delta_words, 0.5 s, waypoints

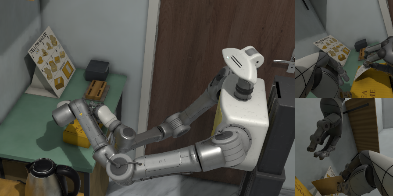R -171 1218 1564, -59 35 73, -41 -91 11, 0, tips 17 44 134, 26 57 136, 6 58 135, -11 46 60. L -247 1211 1490, 10 93 36, 31 31 -90, 22, tips 15 -32 134, 25 -70 135, 7 -70 135, -11 -44 71. Base. Camera 1347, 5 58 81, 100 -8 0

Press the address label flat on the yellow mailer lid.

R left 2 down 16 near 1 tipaway 1t497506497i499496499m500497499r500500500 L right 23 down 24 away 99 tipaway 0 open 1t500500500i500500500m500499500r500500500 B500500500
